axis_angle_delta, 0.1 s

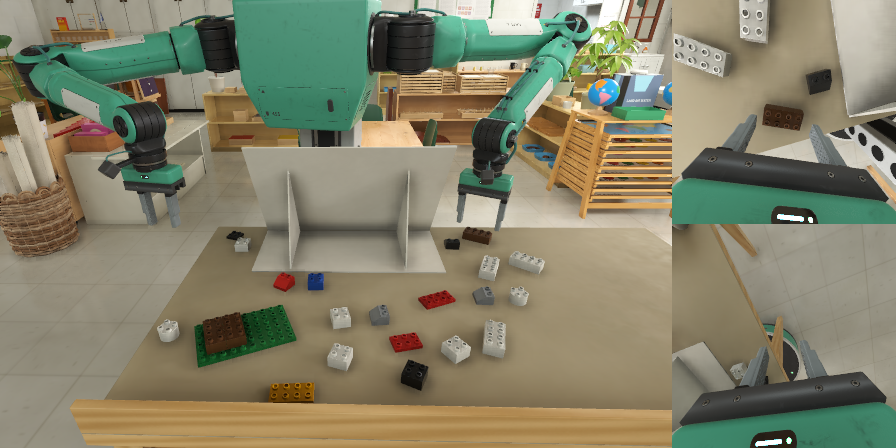R 450 -219 848, 0 0 -100, 4 -100 0, 46. L 178 451 790, 0 0 -100, -29 -96 0, 78. Base. Camera 1081 336 1211, -86 -23 -45, -25 97 -1

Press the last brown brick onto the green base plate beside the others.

right position: 0.0 0.0 0.0; rotation: 0.71 0.69 0.14 0.1
left position: 0.0 0.3 -1.9; rotation: -0.14 0.20 -0.97 0.4
base: 0.0 0.0 0.0
